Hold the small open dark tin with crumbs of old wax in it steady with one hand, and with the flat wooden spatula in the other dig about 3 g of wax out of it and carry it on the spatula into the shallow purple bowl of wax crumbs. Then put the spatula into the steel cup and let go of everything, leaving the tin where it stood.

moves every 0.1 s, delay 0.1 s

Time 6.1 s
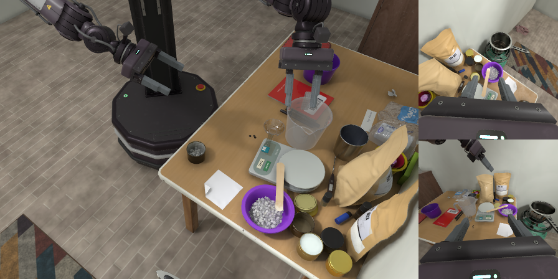C552 R477649417588537471469500405089e356588470 L552641385496579439400500505047e500601491

R500519501e501520499 L499519501e502520500
R499519501e501520499 L500519501e502520500
R499519501e501520499 L500519501e502520499
R500520501e502521499 L499520501e501520499
R500520501e502521499 L500519501e501520499
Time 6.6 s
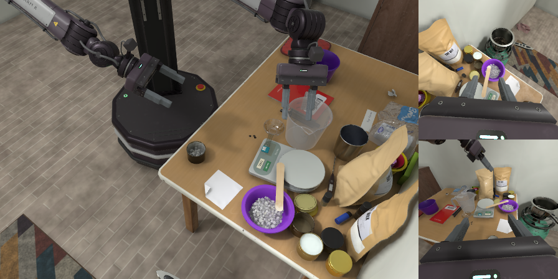C552 R477660417588537471469500405089e356600470 L552652385496579439400500505047e500612491

R500519501e501521499 L500519501e502520499
R500519501e501521499 L500519501e502520499
R500519500e501520499 L500519501e501520499
R499520501e501521499 L500520501e501520499
R499521501e501521499 L499520500e502520500
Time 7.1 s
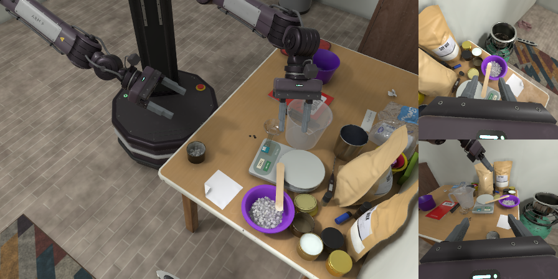C552 R477671417588537471469500405089e356611470 L552663386496579439400500505047e500624491

R500519501e501521499 L499519501e502520500
R500518500e501521499 L500519501e501520500
R500520501e501521499 L500519501e501520499
R500522501e502521499 L500520501e502520499
R500520501e502521499 L500520501e502520500
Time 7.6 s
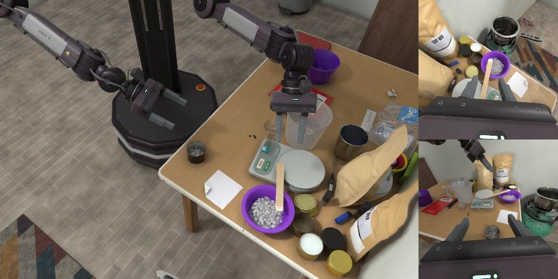C552 R477684417588537471469500405089e356623470 L552675385496579439400500505047e500635491

R500519501e501520500 L500520501e502520500
R499518501e501520499 L500518501e501519499
R499519500e501520499 L500518501e501519499
R500519500e501520499 L499518500e501520499
R500520501e502521499 L499520500e501520500
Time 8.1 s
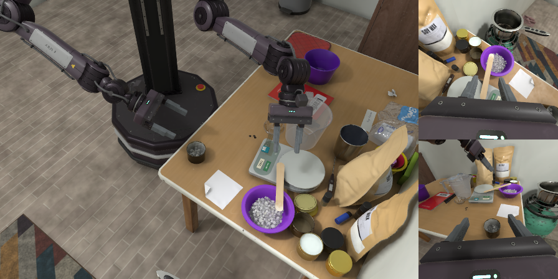C552 R477695417588537471469500405089e356634470 L552687386496579439400500505047e500646491

R500519501e501520500 L500519501e501520500
R500516501e500519499 L500516501e501519499
R500513501e499518499 L500513501e501519499
R500510500e499514499 L500509501e501515499
R500505500e500508499 L500505500e501508499
